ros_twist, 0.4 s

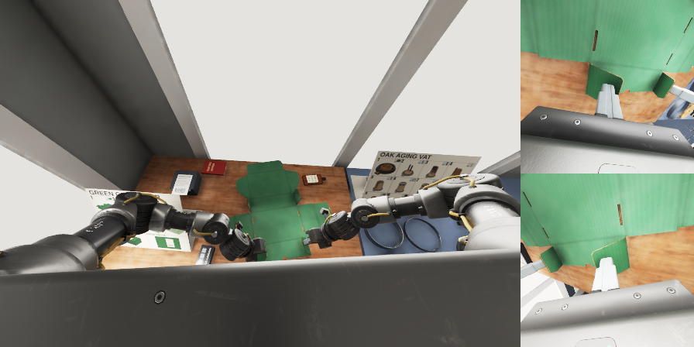R 271 -209 62, -5 41 -91, 11 -91 -41, 0. L 247 -11 63, 5 -41 -91, 10 -91 41, 0. Base. Camera 120 -4 847, 54 -3 -84, -5 -100 0

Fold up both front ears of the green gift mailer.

right_twist: {linear: {x: -0.007, y: 0.057, z: -0.072}, angular: {x: 0.22, y: 0.02, z: 0.00}}
right_gripper: {position: 0.000}
left_twist: {linear: {x: 0.008, y: -0.058, z: -0.073}, angular: {x: -0.23, y: -0.02, z: 0.00}}
left_gripper: {position: 0.000}
cmd_vel: {linear: {x: 0.000, y: 0.000}, angular: {z: 0.000}}
